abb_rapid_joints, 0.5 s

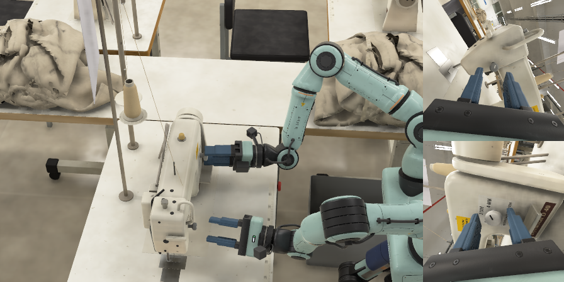R joints 11 47 12 115 164 78 46, 535 -125 120, 99 14 6, 11 -33 -94, 48. L joints 20 42 19 125 163 81 25, 493 156 126, 99 -10 4, -9 -58 81, 38. Torso joints 279. Camera 349 1327 1478, 9 -74 -67, -99 -10 -2
T_ROB_R: MoveAbsJ [10.7,46.8,11.7,114.6,164.2,77.8,45.9], vmax, fine, tool0;
T_ROB_R: g_MoveTo 48.0;
T_ROB_L: MoveAbsJ [20.5,42.4,18.6,125.0,162.9,81.0,24.9], vmax, fine, tool0;
T_ROB_L: g_MoveTo 38.4;
Set_torso [279.3];

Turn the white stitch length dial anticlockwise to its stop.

T_ROB_R: MoveAbsJ [11.1,46.7,12.2,113.7,163.7,76.1,45.6], vmax, fine, tool0;
T_ROB_R: g_MoveTo 8.0;
